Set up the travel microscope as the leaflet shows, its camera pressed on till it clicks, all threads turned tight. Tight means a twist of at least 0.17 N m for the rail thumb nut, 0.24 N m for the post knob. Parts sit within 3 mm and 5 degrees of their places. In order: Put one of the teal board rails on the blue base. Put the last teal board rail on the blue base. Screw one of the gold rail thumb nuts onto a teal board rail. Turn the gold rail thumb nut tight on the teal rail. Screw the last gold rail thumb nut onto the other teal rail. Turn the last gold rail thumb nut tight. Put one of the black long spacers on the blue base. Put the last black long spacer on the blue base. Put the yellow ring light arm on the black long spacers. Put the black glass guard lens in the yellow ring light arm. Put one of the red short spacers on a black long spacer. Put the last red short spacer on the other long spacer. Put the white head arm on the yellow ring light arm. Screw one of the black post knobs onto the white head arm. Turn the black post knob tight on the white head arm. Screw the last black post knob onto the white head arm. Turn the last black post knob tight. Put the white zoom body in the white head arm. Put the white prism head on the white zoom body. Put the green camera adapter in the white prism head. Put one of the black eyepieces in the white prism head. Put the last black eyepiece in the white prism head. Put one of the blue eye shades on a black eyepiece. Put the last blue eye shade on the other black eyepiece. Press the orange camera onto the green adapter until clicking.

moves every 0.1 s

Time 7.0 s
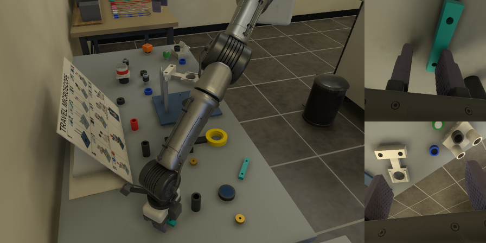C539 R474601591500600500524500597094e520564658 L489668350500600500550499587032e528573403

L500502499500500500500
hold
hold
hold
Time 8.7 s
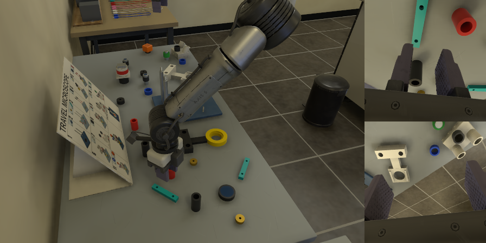C539 R474601591500600500524500597094e520564658 L491649380500600500555500584032e546546394

L504481552500502500500
L503480552501502500500
L503480552501503500500
L504481552e510495499
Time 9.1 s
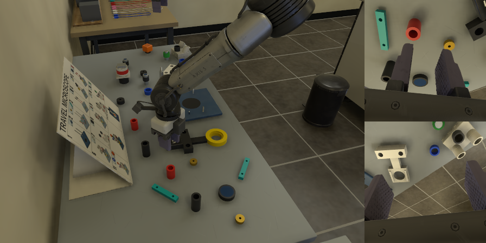C539 R474601591500600500524500597094e520564658 L491642400499600500557500582032e551539394

L504481552500503499500e507497499
L503481552
L503481551500503500500
L503481551501503500500
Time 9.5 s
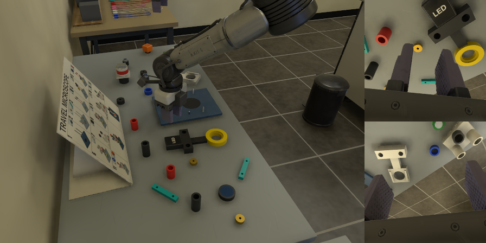C539 R474601591500600500524500597094e520564658 L493632424499600499561501579032e552538394

L504481552501503500500
L504481552
L503481551500502500500
L503482547500503499500
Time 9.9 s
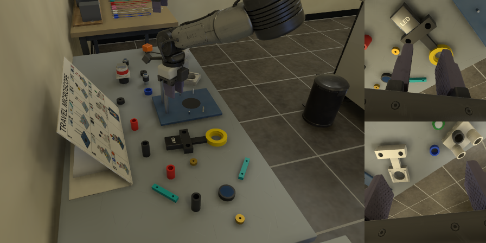C539 R474601591500600500524500597094e520564658 L494624445499600499564501577032e548541394

L503484542
L502488532501502500500
L501491523
L501495513500501500500
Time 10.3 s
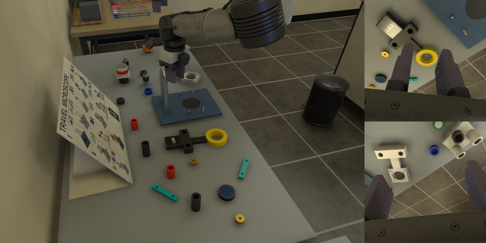C539 R474601591500600500524500597094e520564658 L495619457499600500565500576032e541547395

hold
hold
hold
B500500502
B500500511
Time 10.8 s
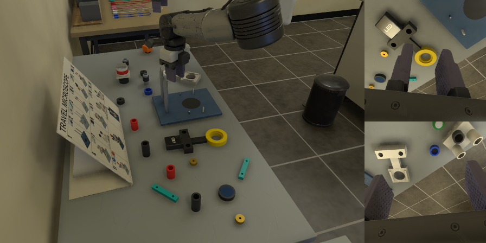C539 R474601590500600500524500597094e519564658 L495619458500600500565501576032e541547395

B500500525
B500500540
B500500553
B500500563
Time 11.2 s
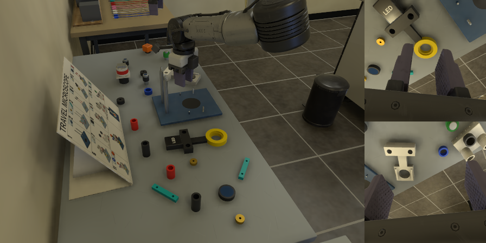C539 R470601578500600500514500599094e508564650 L504619449500600500557501582032e556547391

B500500570
B500500574
B500500576
B500500573
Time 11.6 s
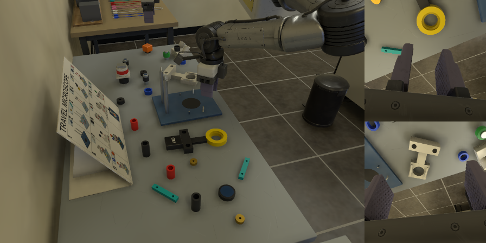C539 R464601553500600500492500600094e486564631 L526619433500600500539501592032e589547388

B500500567
B500500558
B500499546
B500499533
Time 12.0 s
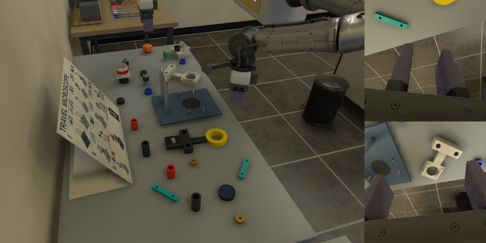C539 R464601531500600500475500597094e472564612 L545619424500600500522501598032e615547391

B500500518
hold
hold
hold
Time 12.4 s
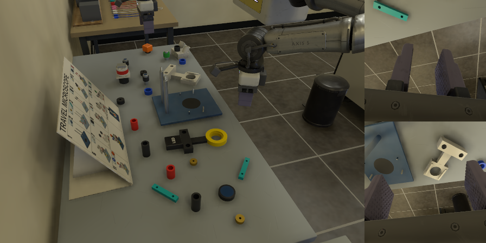C539 R465601527500600500472500596094e470564608 L549619423500600500519501598032e620547392

hold
hold
hold
L501508496500493500500
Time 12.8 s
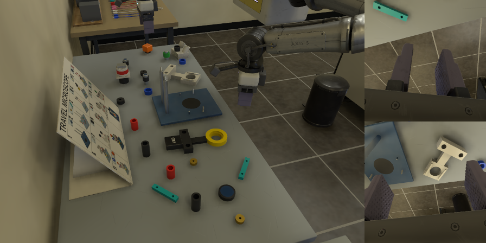C539 R465601527500600500472500596094e470564608 L549619423500600500519501598032e620547391

L502518493500485500500
L503527488500477500500
L504533486500472500500
L504537484500468500500
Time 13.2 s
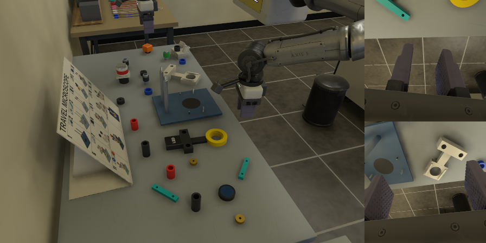C539 R465601527500600500472500596094e470564608 L550629419500600500489500599032e619549391

L504538483500467500500
L504538483500466500500
L505539483500466500500
L504538483500467501500
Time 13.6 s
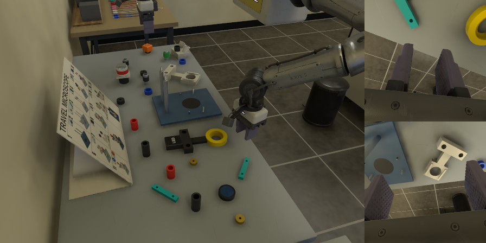C539 R465601527500600500472500596094e470564608 L552646412500600500443500582032e616553390

L504537483500468501500
L504533485500471500500
L503529488500475500500
L502522491500481500500
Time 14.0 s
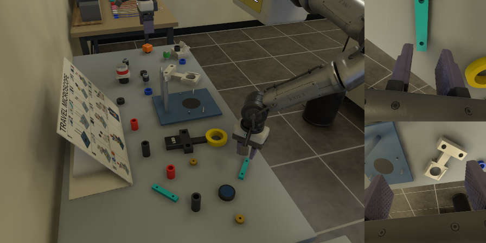C539 R465601527500600500472500596094e470564608 L553660405500600500414500552032e612559390

L502515493500487500500
L501507496500493500500
hold
hold
